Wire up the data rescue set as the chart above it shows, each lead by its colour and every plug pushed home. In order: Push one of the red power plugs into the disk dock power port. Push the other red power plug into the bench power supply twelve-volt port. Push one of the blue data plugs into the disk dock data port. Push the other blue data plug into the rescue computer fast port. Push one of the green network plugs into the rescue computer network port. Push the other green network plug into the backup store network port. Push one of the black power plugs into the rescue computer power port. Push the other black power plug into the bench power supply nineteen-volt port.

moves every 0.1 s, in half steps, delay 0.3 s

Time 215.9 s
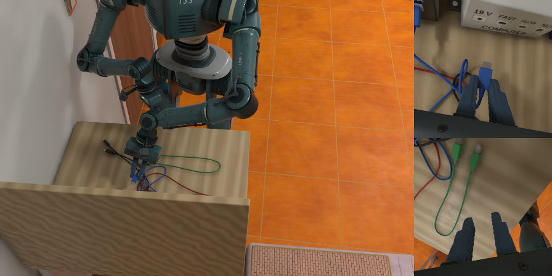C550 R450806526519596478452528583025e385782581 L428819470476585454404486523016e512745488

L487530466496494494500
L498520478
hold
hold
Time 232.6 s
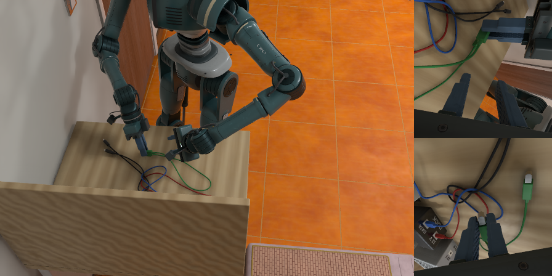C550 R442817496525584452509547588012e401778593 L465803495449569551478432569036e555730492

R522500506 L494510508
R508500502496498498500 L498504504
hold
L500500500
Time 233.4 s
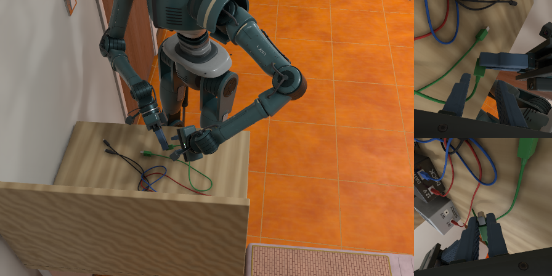C550 R458817501537566434501570571012e404786604 L465810500448568551477431569036e555732492

L484526514
L486520514
L490514512
L496508508
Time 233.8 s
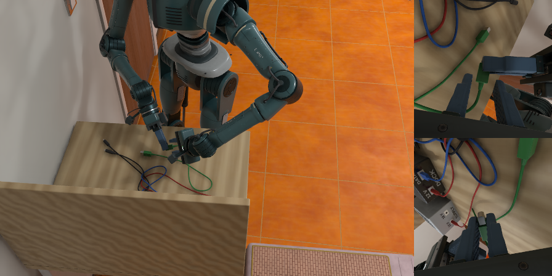C550 R458817501537566435501570571012e404786604 L462815502447566553480429568031e552736491

hold
L500500500
L500500498500500500469
hold
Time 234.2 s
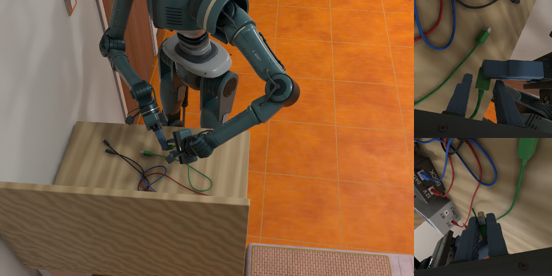C550 R458817501537566435501570571012e404786604 L461817504447566553480429568031e550737490

L500500500
hold
hold
hold
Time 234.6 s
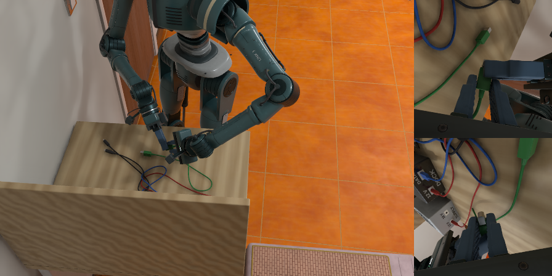C550 R458817501537566435501570571012e404786604 L461817504447566553480429568017e550737490

hold
hold
R500500500500500500517
hold
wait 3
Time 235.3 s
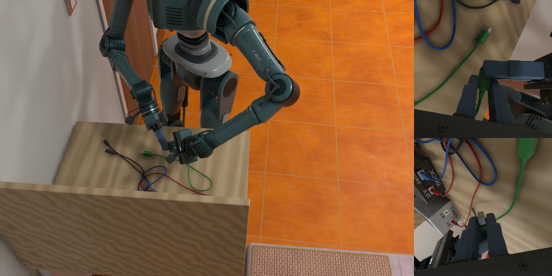C550 R458817501537566435501570571013e404786604 L461817504447566553479429568016e550737490

hold
R496492508
R486476524
R475464540506502502500
R471456551518506506500
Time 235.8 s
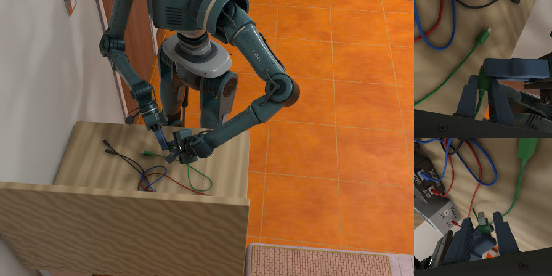C550 R458817501537566435501570571029e404786604 L461817504447566553480429568016e550737490

R471458551530508513500 L486500494496492500500
R473466546542512517500 L462504479488480498500
R477476538546512517500 L447506471482470496500
R483484530538508515500 L443504469480468496500e472490484
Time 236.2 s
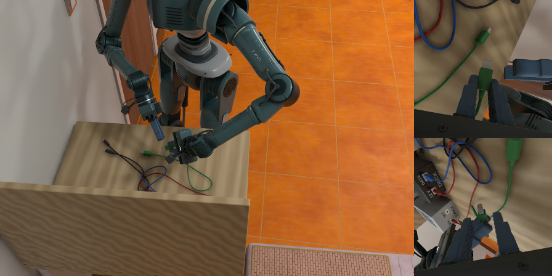C550 R453810509534570438502566575029e399786608 L461817504447566553480429568016e550737490

R486486524532506513500 L447504469480468496500e464484479
R488486522528504512500 L447502469480468494500e456482477
R492490516520502508500e495476470 L451502471484470494500e452482477
R494494510514502506500e488478478 L454502473486474494500e454492481
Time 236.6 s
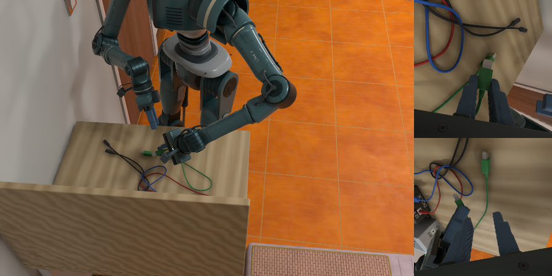C550 R448804517521589459502542591029e398781600 L451818499441573534465438570016e547737488

R494494508512502506500e488480480 L456502473486474494500e462510489
R498494508510502504500e490482484 L457502471484472492500
R498496506 L441504461478464488500
L423504451472452484500
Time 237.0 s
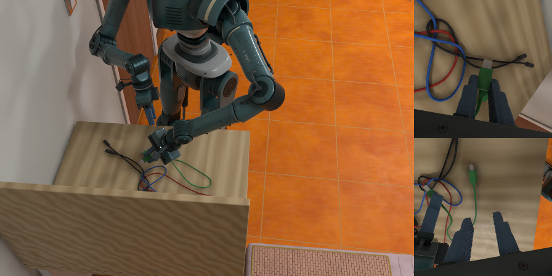C550 R446802521513596474502526596029e397775592 L439819492439579510446450567016e535735483

L413502444472446482500
L413502444474444480500e362536508
L415502446476446474500e346522519
L415502448477448472500e337516537
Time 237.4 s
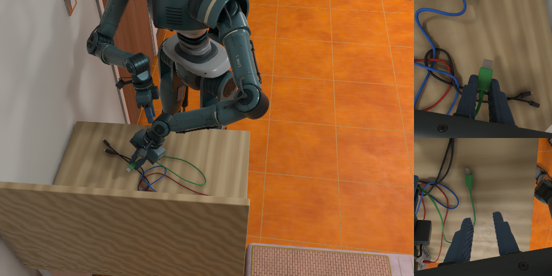C550 R446801522511597477502523597029e396774591 L427820485447584485427464558016e524742483

L429508453482456474500
L443516455488464478500
L463524457492474484500
L483528462
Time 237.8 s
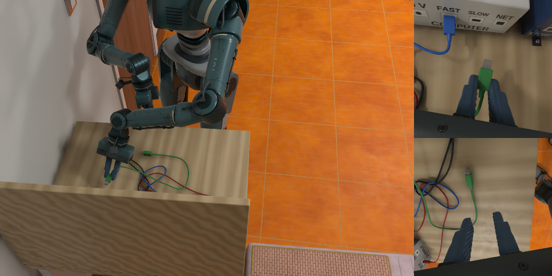C550 R446801522511597477502523597029e396774591 L408820473475585454405487528016e492748487

L496524472
L500512488500500500500
hold
hold
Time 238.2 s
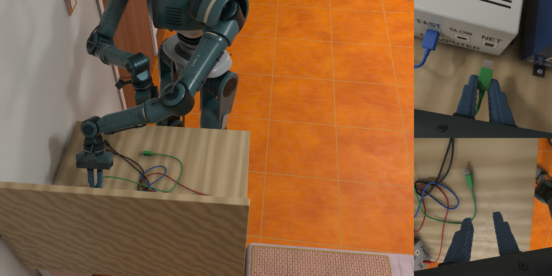C550 R446801522512597477502523597029e396774591 L399825464495584446400500510016e473751497

L502500498
L500502488
L498502478
L498502480
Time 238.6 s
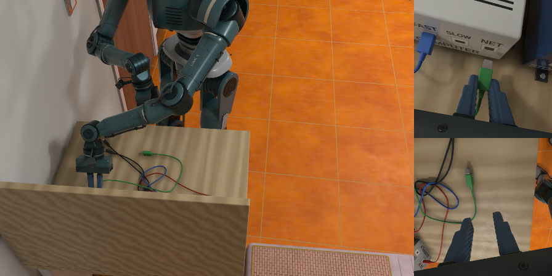C550 R446801522512597477502523597029e396774591 L399826463495584446400500510016e472752498

L498500484
L498500486
L498500488
hold
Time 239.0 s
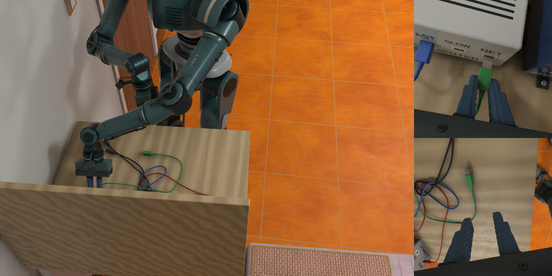C550 R446801522512597477502523597029e396774591 L399827459495584446400500510016e471752499

hold
L500500490
L500500486
L500500484
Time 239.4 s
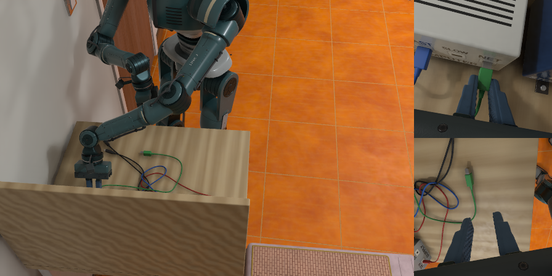C550 R446801522512597477502523597029e396774591 L399827458495584446400500510016e470751499

L500500486
L498500482
L498500480
L498500480
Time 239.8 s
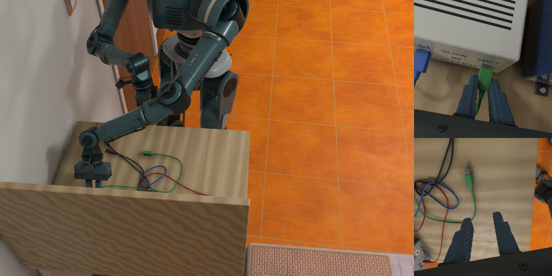C550 R446801522511597477502523597029e396774591 L399827457495584446400500510016e470751499

hold
L500502488
L500502494
hold
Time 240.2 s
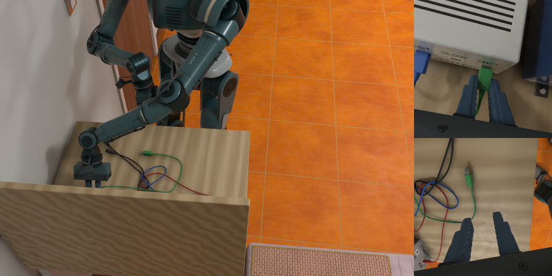C550 R446801522511597477502523597029e396774591 L399827456495585447400500509016e469751500

L500500496
L500500494498500500500
hold
hold
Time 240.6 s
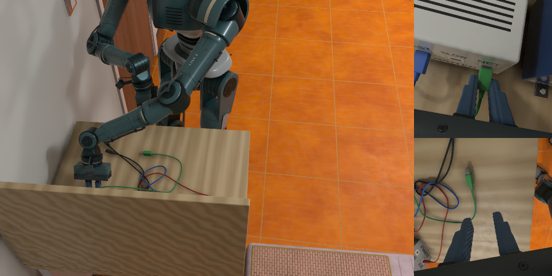C550 R446801522512597477502523597029e396774591 L399827456495584446400500510016e470751499

L500498496
L500496496
L500496492
L500496486
L498496482
L498496478
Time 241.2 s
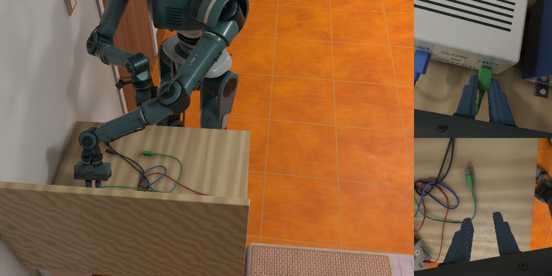C550 R446801522512597477502523597029e396774591 L399827456495584446400500509016e470751499

hold
hold
L500496482
L500496486
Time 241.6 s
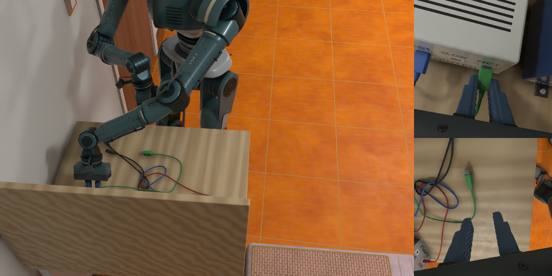C550 R446801522511597477502523597029e396774591 L399827456495585447400500509016e469751500

L500496490
L500496494
hold
L500496494
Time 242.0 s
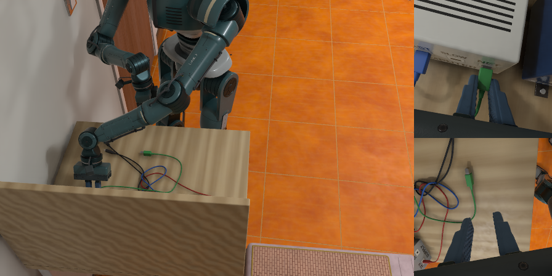C550 R446801522512597477502523597029e396774591 L399827456495584447400500509016e470751500

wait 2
L500500496
L500504496
L500504492
L500504486
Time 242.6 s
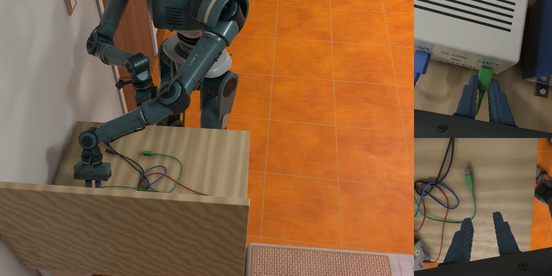C550 R446801522512597477502523597029e396774591 L399827456495584446400500509016e470751499

L500504480
L498504476
hold
hold
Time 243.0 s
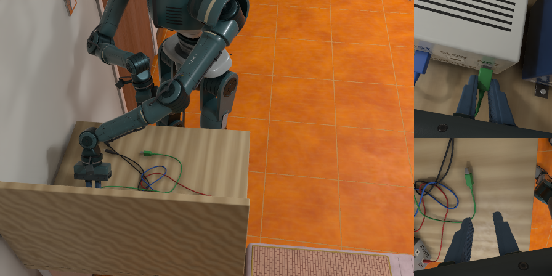C550 R446801522511597476502523597029e396774591 L399827456495584446400500509016e469752500

L500504488
L500504492
L502504498
L502504502
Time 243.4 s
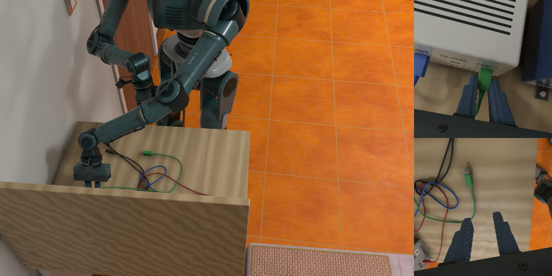C550 R446801522511597477502523597029e396774591 L398827455495584446400500509016e469752501

hold
hold
L502504502502500500512
hold
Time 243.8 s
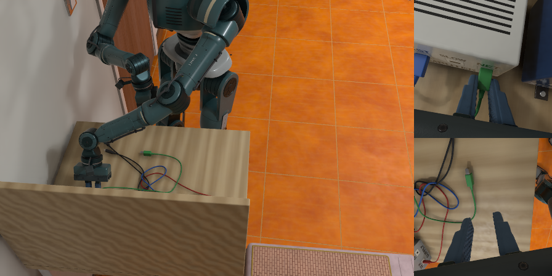C550 R446801522512597477502523597029e396774591 L398827455495583445400500510016e470752500

hold
hold
hold
hold
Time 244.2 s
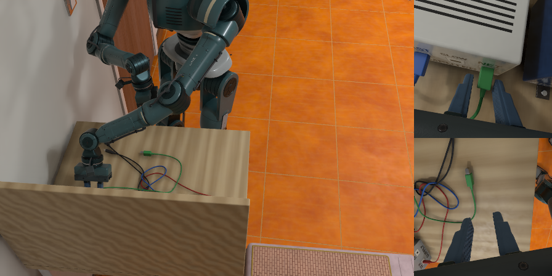C550 R446801522512597477502523597029e396774591 L399827456495584446400500510028e470752500

L500482512
L502464524
L505446530
L509436534
L515432530
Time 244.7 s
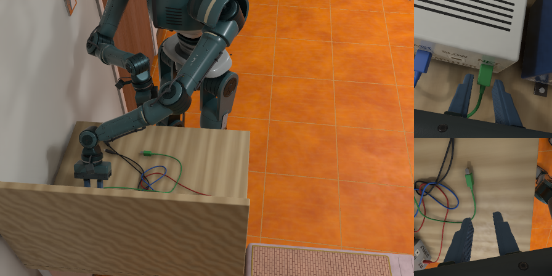C550 R446801522512597477502523597029e396774591 L399823458494584445400500510028e472750497

L520438522
L518450512
L512466506
L506482502
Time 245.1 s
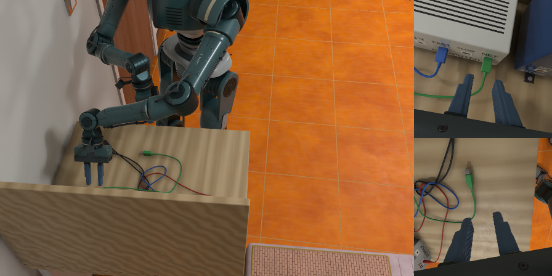C550 R446801522512597477502523597029e396774591 L402809464494584445400500510028e478744491

L502494502
hold
hold
B500500499
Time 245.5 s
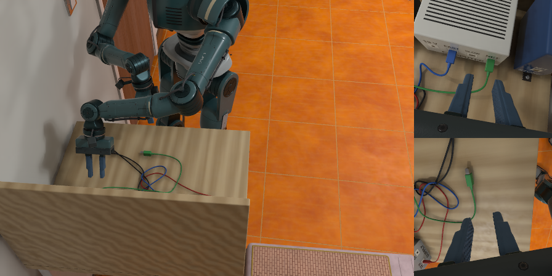C550 R446801522512597477502523597029e396774591 L404805465495584446400500510028e480742489

B499500489
B497500472
B495500459
B494500455
B496500465
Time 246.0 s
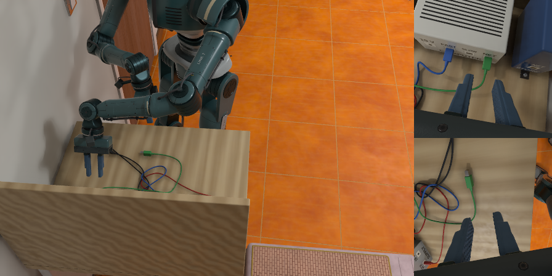C550 R444801523511597477504523597029e396774592 L401805467493584446401500512028e479742489

B498500483
hold
hold
hold
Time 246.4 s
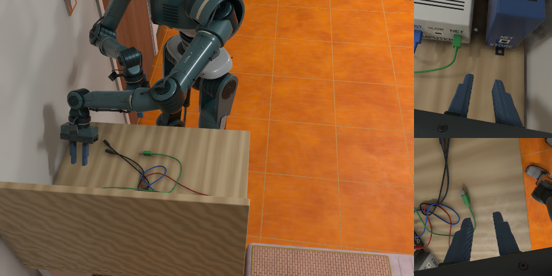C550 R436801529508597475515523596029e397774604 L387804479487584447403500523028e467742492

hold
R492514486498498494509 L514500498504514506508
R485528468498494486500 L532498499510528512500
R477542454498492478500 L546496499514538516500
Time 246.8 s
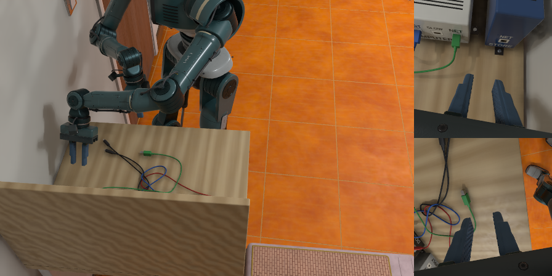C550 R436801529508597475515523596029e397774604 L387805479487584447403500523028e466742492

R477550448496492476500 L550496501518542518500
R481558450496492478500 L544496503516536514500
R491560456496494484500 L530494503512526510500
R501552470498496490500 L514498502506514506500
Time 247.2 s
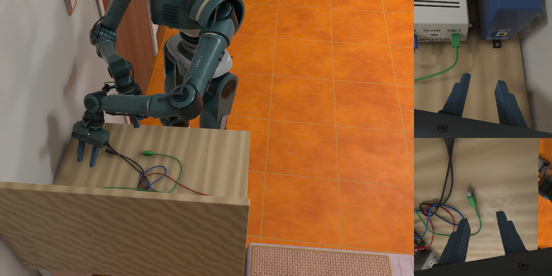C550 R433808521521595475514522597038e397774604 L394804478469585458411488543036e480741484

R506538484
R506520494 L502500500
hold
R502500500
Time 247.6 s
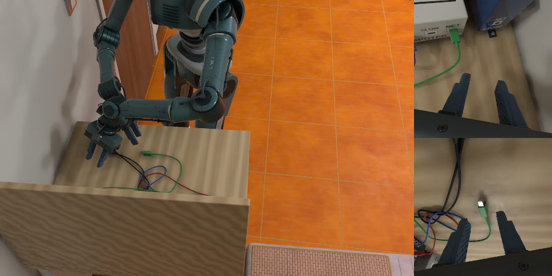C550 R431820513532591475512522597038e400774601 L400803479457585470420479556036e496740479

hold
hold
hold
R506518492500500500483
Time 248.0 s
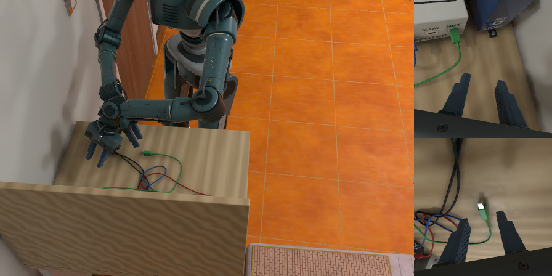C550 R432821513532591475512522597038e402775601 L400803479457585470420479556036e496740479

R512538486500498500500
R516544486
R514540488
R510532490
R508524494
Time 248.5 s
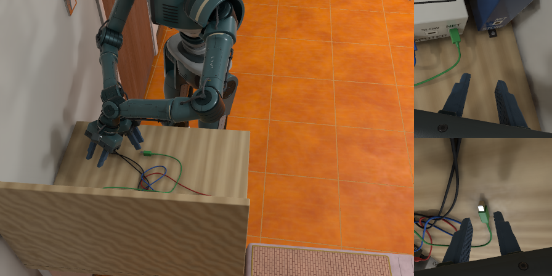C550 R433825511532591475511522597026e404775599 L400803479457585470420479556036e496739479

R504512498
hold
R500500498500500500479
hold
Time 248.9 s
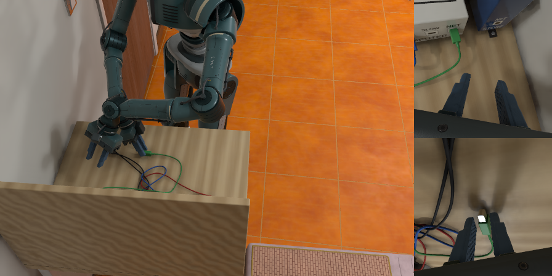C550 R436833509532591475511522597021e408775597 L400803479457585470420479556036e496739479

hold
hold
hold
hold
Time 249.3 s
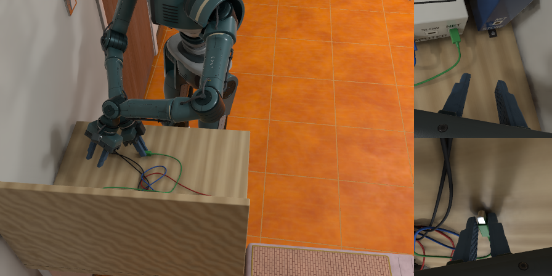C550 R436833509532591475511522597013e408775597 L400803479457585470420479556036e496739479

R500498500
R500482500
R500464500
R500448500
R500444500
R500452500
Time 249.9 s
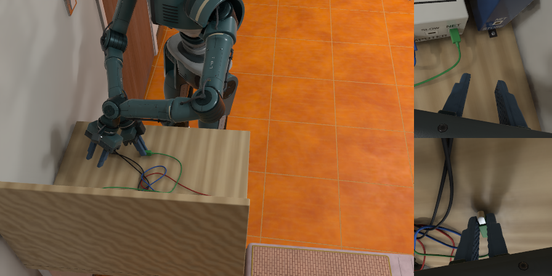C550 R436831509532591475511522597012e408775597 L400803479457585470420479556036e496740479

R500466500
R500482500
hold
hold
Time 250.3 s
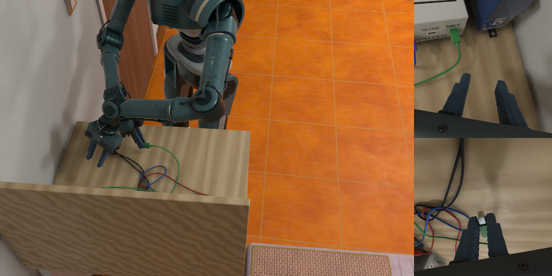C550 R436820509532591475511522597012e404773597 L400803479457585470420479556036e496739479

hold
B501500499
B503500497
B504499496
hold
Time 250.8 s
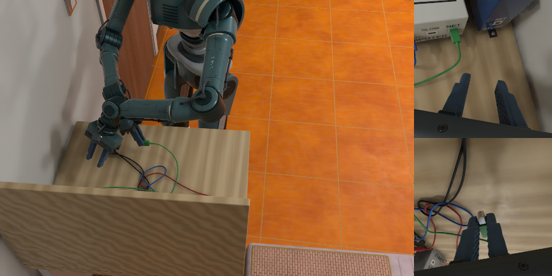C550 R436818509532591475511522597012e404773597 L400803479457585470420479556036e496739479

hold
hold
L500500500
hold
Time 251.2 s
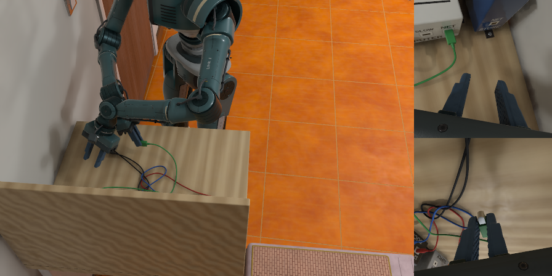C550 R434818509532591475512522597012e403773597 L398803479457585470420479557036e494739479

hold
hold
hold
hold
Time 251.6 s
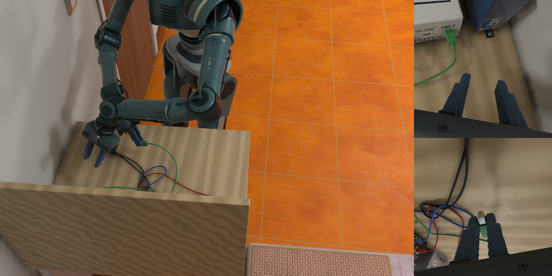C550 R434818509532591475512522597012e403773597 L398803479457585470420479557036e494740479

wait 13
B500500499
B500499490
B499497473
B499496456
B498495444
B498494439
B498494440
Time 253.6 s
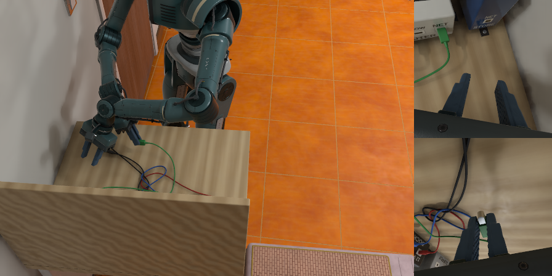C550 R431818511531592474515522596012e402773600 L393803482455585472422479559036e489740479

B498495449
B499497464
B500499482
hold
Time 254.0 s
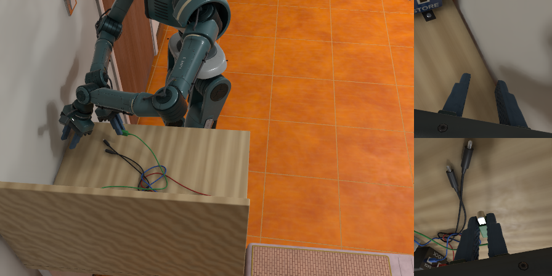C550 R414818524526591469532522592012e402773616 L372803503451585480434479572036e466740482

hold
hold
hold
hold
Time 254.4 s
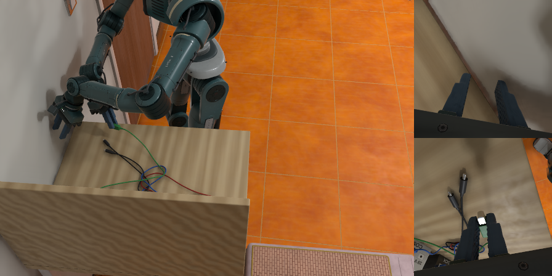C550 R408818530524591467538522590012e402773623 L365803511450585484439479577036e457740484

hold
R496500494486500500500 L522500500506514500500
R492500486470502501500 L548498501510528502500
R488500480456502503500 L570496501514538502500
R486498476448500505500 L584496501518548500500
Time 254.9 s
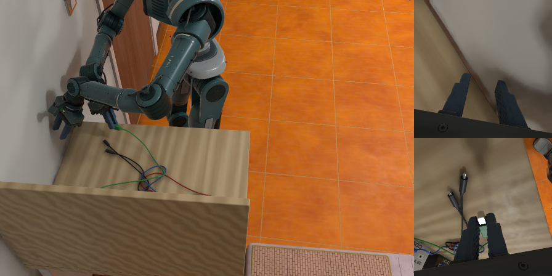C550 R408818529524591467538522590012e402773622 L365803511450585484439479577036e457740484

R482498476444498507500 L594496502522554496500
R482496476442496507500 L596496502522554496500
R484496478444494509500 L594494502520554496500
R484496482450496511500 L592496504520554494500
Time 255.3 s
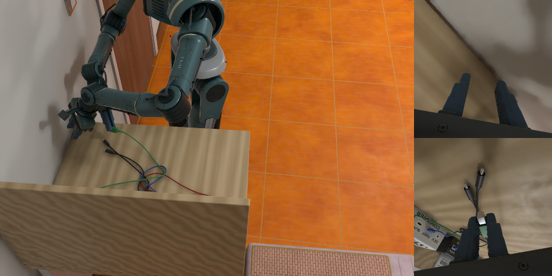C550 R406818525522578442538548579012e404779632 L379803511448585506462470588036e474736477

R488496486462496511500 L582508511518550492500
R490498492474496510500 L562524519516540494500
R494498496486498506500 L532536523510526494500
L504534520
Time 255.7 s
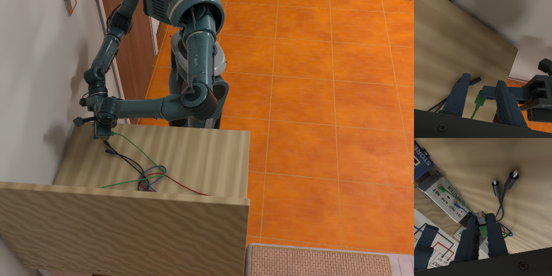C550 R403817520521550416531578554012e409785640 L399802511459583537497458591036e492731475

L496520514
hold
hold
hold
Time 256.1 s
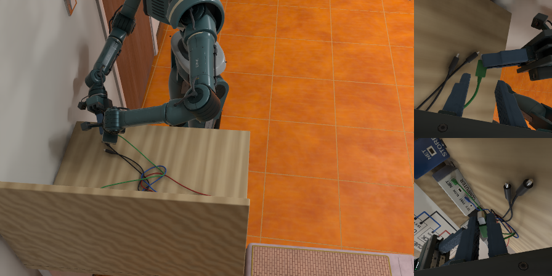C550 R401816519520540411527586544012e410786641 L407808516471581551513451586036e492733475

L500514504502500500495
L498530510502498500500
L496534514502498500500
L494528516
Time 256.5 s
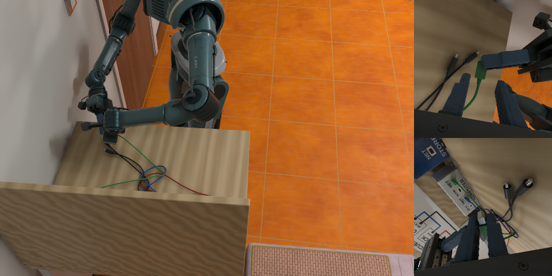C550 R401816519520540411527585544012e410786641 L407809516471581551513451586035e491734475

L492522514
L494516512
L496510506e490498500
hold
